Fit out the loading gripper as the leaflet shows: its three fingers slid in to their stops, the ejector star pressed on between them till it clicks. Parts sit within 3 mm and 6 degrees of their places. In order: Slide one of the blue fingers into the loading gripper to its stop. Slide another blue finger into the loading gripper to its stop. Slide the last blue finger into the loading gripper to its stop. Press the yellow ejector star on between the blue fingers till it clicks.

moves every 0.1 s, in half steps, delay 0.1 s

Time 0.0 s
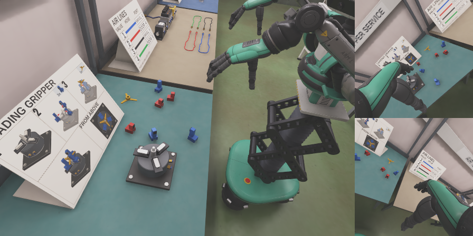C544 R574572462501600500406501533096t515488623i521606624m504606625r487607622l472604602e633539530 L545576371500600501595501468096t515512623i521394624m504394625r487393622l472396602e633565326

hold
B502502501
B506507505
R497500499 B512514511
B518522516
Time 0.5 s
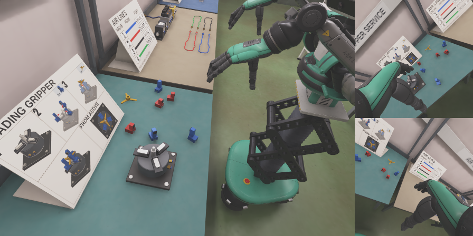C544 R573571461500600500405500532096t515488623i521606624m504606625r487607622l472604602e631539529 L544575369499600500595501469096t515512623i521394624m504394625r487393622l472396602e632565325

B524529520
L493504494 B529535524
B533539528
B535543531
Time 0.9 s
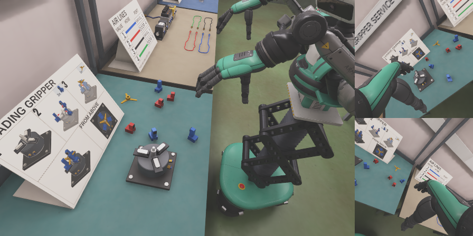C544 R556572444501600500403501526096t515488623i521606624m504606625r487607622l472604602e613539518 L534576351500600501597501475096t515512623i521394624m504394625r487393622l472396602e626565314

B537547534
B539549535
B540549535
B540549534
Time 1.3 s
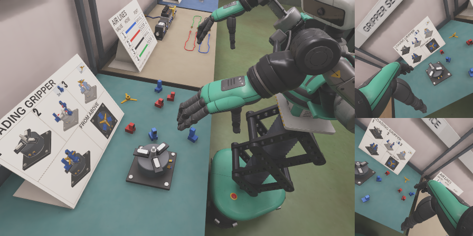C544 R535572417501600500401501516096t515488623i521606624m504606625r487607622l472604602e585539497 L522576322499600501599501485096t515512623i521394624m504394625r487393622l472396602e618565296

B539547533
B536544532
B533540529
B529535525
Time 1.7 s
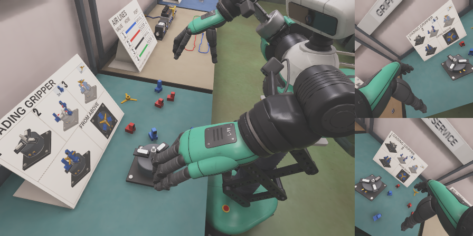C544 R516572388501600501400501506096t515488623i521606624m504606625r487607622l472604602e558539473 L513576293500600501600500495096t515512623i521394624m504394625r487393622l472396602e612565276

B524529521
B518522516
B513515511
B507508505
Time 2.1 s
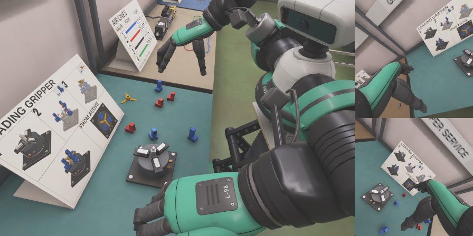C544 R507572371501600501400501500096t515488623i521606624m504606625r487607622l472604602e542539456 L509577275500600501600500501096t515512623i521394624m504394625r487393622l472396602e608565263

hold
hold
hold
hold
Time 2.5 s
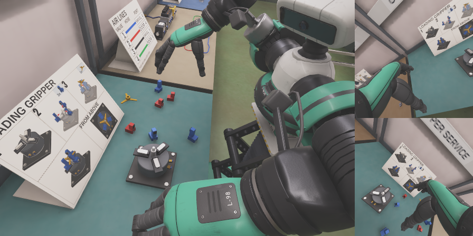C544 R507572370501600500400501500096t515488623i521606624m504606625r487607622l472604602e540539453 L510576274499600501600501501096t515512623i521394624m504394625r487393622l472396602e608565261

hold
hold
Lr500503501
Li501500500m501500500r500525500l501510505
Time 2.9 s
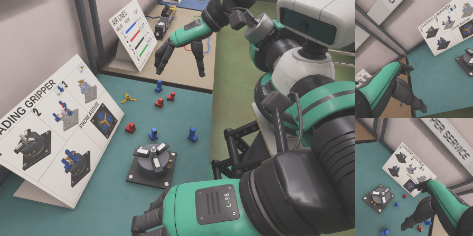C544 R507572370501600501400501500096t515488623i521606624m504606625r487607622l472604602e540539453 L509576274500600501600500501096t515512623i521394624m504394625r487393622l472396602e608565261

Li502500500m502500500r501555484l504540505
Li502500500r502558458l507562483
Lr502536448l506550456
Lr501511463l503522457
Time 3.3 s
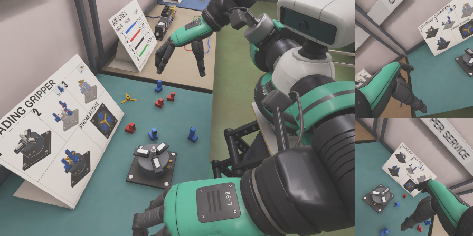C544 R507572370501600500400501500096t515488623i521606624m504606625r487607622l472604602e540539453 L510576274499600501600501501096t515512623i523395624m506394625r489456592l478452597e608565261

Lr501501485l500501478
Lr501500496l500500494
R500502504 L500502506t500497501i500506501m500503500l500500496
R494512524500504500500 L495512526500498500500t500491501i500512501m500509500r500500499
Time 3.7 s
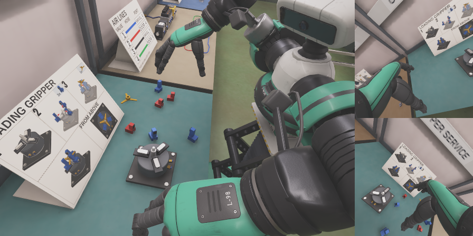C544 R507572370501600501400501500096t515488623i521606624m504606625r487607622l472604602e540539453 L510576274499600501600501501096t515512623i523395624m506394625r490460567l478462563e608565261

R489522547500508500500 L490526547500494500500t500488501i501514501m500512500
R484534569500510500500 L485538570500490500500t500488500i501512500m500512500
R481542583500512500500 L482546585500488500500t500489500i500511500m500512500
R479544590500514500500 L482550591500488500500t500488500i500511500m500512500
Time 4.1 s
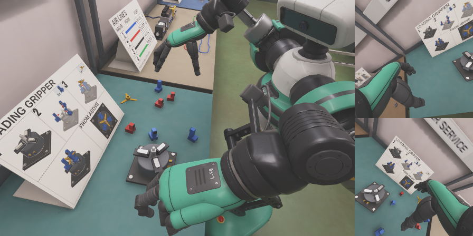C544 R504578381500600500400500506096t515488623i521606624m504606625r487607622l472604602e540542461 L507583286500600501600500507073t515498624i524412626m506408625r490460566l478461560e606566261

R479546590500516500500 L482552591500488500500t500486500i500511500m500512500
R479546588500516500500 L481554589500488500500t500488500i500505500m500511500
R477546589502514499500 L481554589500488500500t500497500i500504500m500505500
R478546590502514499500 L480552592500488500500t500498500m500504500
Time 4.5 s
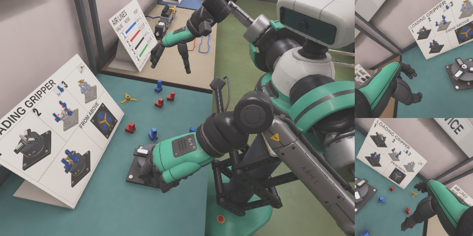C544 R500588400500600500401500517096t515488623i521606624m504606625r487607622l472604602e543548477 L503594305500600500599500515045t515483624i524423626m506423625r490460566l478461560e592579261

R478546592500514500500 L481550593500490500500t500499500i500503500
R480546592500516500500 L482550595500490500500t500490499i499506499m500505499r500500498l501499498
R479546590500516500500 L483552595500488500500t500499500i500501500m500501500r499500500l501500499
R479546590500514500500e541526549 L483552593500488500500t500501500i500498500m500499500r500500501
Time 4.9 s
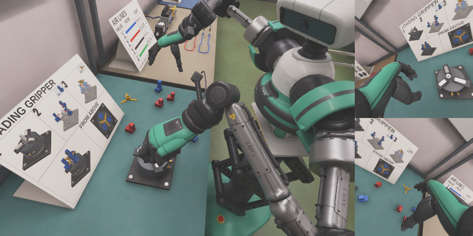C544 R496598420501600500404501528096t515488623i521606624m504606625r487607622l472604602e550556491 L499605325500600501597500523036t515478624i523428625m506427625r490460565l479461559e572594269

R479546590503514501500 L483552593500490500500r500500501l500500501
R479544590503516501500 L483554593500490500500t500501500
R479544590500516500500 L483552593500488500500
R479546590500514500500 L483552593500488500500
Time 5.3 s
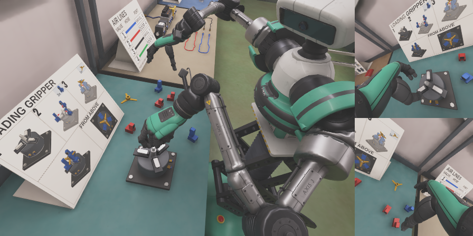C544 R492607437500600500407500537096t515488623i521606624m504606625r487607622l472604602e558563501 L496616343500600501595500530041t515481624i524425625m506425625r490460566l479461560e557603282

R479546588501514502500 L483552593498488501500
R481542583501514502500 L484552590498490501500
R484538573500512500500 L483552588500490500500e466518578
R487530559500510500500 L485548583500490500500e473514573
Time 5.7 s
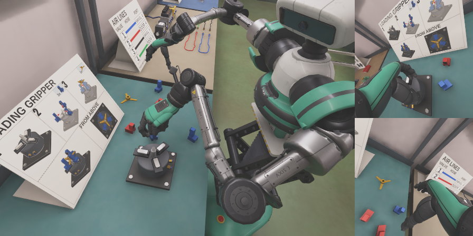C544 R487618458500600500412500548096t515488623i521606624m504606625r487607622l472604602e567569508 L491629365500600499592500540041t515481624i524425625m506425625r490460566l479461560e546610300

R491522542500508500500 L487540572500492500500e481512566
R496510523 L491530555503494501500e487510550
L493522537503494501500
L497512520
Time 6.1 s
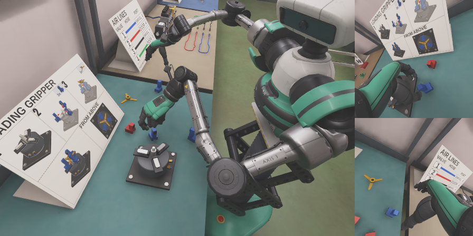C544 R485622466501600499414501552096t515488623i521606624m504606625r487607622l472604602e570571510 L488637379500600500589500545041t515481624i524425625m506425625r490460566l479461560e541612314

L499504509
hold
hold
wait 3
R499498498 L501498497
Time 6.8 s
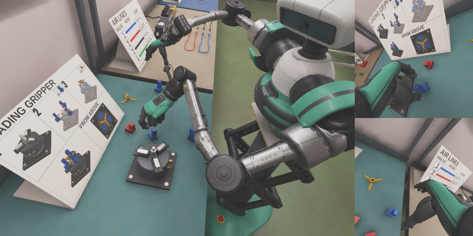C544 R485622465500600500414500552096t515488623i521606624m504606625r487607622l472604602e570571510 L488638381500600500589500546041t515481624i524425625m506425625r490460566l479461560e541613317

hold
hold
L501502497
L506506487500498500500
L510516477
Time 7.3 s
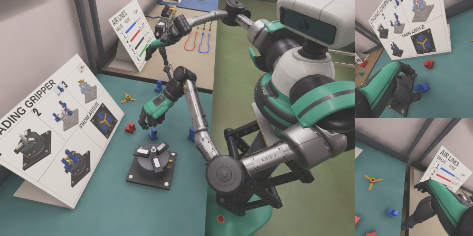C544 R485622465500600500414501552096t515488623i521606624m504606625r487607622l472604602e570571510 L488638381500600500589500546041t515481624i524425625m506425625r490460566l479461560e541613316

L508538482500498500500
L502558493
L500560500
L500548500
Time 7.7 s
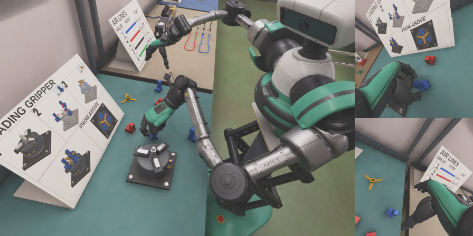C544 R485622465500600500414500552096t515488623i521606624m504606625r487607622l472604602e570571510 L489646377500600500588500547041t515481624i524425625m506425625r490460566l479461560e544617313

L500532500
L500520500
L502512499
hold
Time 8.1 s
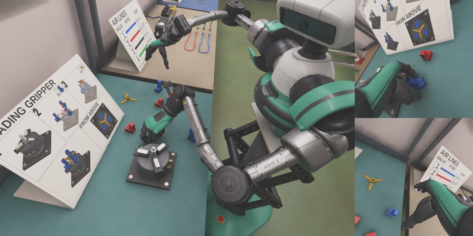C544 R485622465500600500414500552096t515488623i521606624m504606625r487607622l472604602e570571510 L489654377500600500588500547041t515481624i524425625m506425625r490460566l479461560e546619313

hold
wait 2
Ri501500500r500492501l500499501
Ri502500500m501500500r500462496l502480507
Rm502500500r502438471l505448498
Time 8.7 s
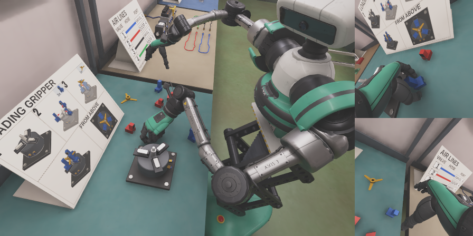C544 R485622465500600500414501552096t515488623i522605624m504606625r487600622l472603603e570571510 L489654377500600500588500547041t515481624i524425625m506425625r490460566l479461560e547620313

Ri502500500r502448450l507438471
Rr503476452l505461452
Rl502488464
Rl500501484
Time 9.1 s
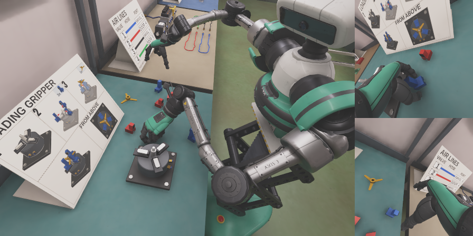C544 R485622465500600500414500552096t515488623i524605624m506606625r490540571l479538569e570571510 L489654377500600500588500547041t515481624i524425625m506425625r490460566l479461560e547620313

Rr500500498
R504512499t500505501i500491501m500494500l500501497 L500498504t500495500i500505500m500505500
R507534495t500511501i500486501m500489500 L499498509
R510554494t500511501i500487500m500488500 L499500509t500495500i500505500m500505500
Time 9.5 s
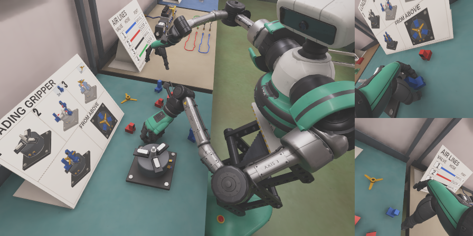C544 R485623465500600500414500552095t515491624i524599625m506603625r490540566l478539560e570571510 L489654378500600501588500547036t515479624i524428625m506428625r490460566l479461560e546620313

R512564493t500513500i500489500m500488500 L498500507t500496500i500505500m500505500
R510560494t500512500i500488500m500488500 Lt500496500i500505500m500505500
R509546494t500512500i500488500m500488500 Lt500496500i500505500m501505500
R507530495t500512500i500490500m500488500 Lt500496500i500505500m501505500
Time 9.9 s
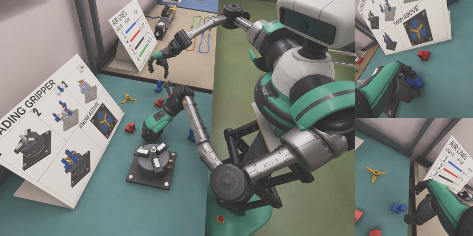C544 R488636464500600500414501552062t515507624i524582625m506586625r490540566l478539560e570575510 L489654379500600500588500547025t515474624i524434626m506434625r490460566l479461560e546620314

R504512499501502502500t500510500i500495500m501495500 Lt499500500i500501500m500501500
Rt500503500i500497500m501495500 L502500499t500490497i499504498m499504498r500500499l500500499
R500500500500500500500t500503500m500496500 Lt502480494i499509497m499508496r500500497l500500497
Ri500498500m500498500r500500499e500494500 L500494500498504501500t503474491i498512496m499511495l501500497
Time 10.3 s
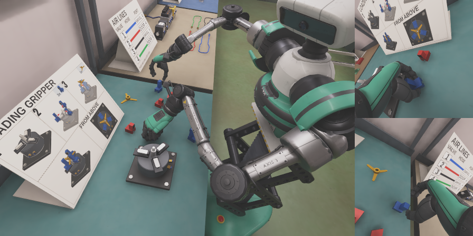C544 R488639463500600500415500552044t515517624i524575625m507577625r490540566l478539560e570576510 L489654379500600500588500547022t515472624i523435625m506435625r490460565l479461559e546620314

Rt500509499i499495499m500496499r500500497l501500498 L500484500498512501500m500511495r500500497
Rt500501500i500499500m500499500r500500499l501500500 L503474497500522500500i498513496m500512495r500500497l501499497e496482474
Ri500502500r500500501 L507470491500530500500
L512466487500534500500r500500497l500500498
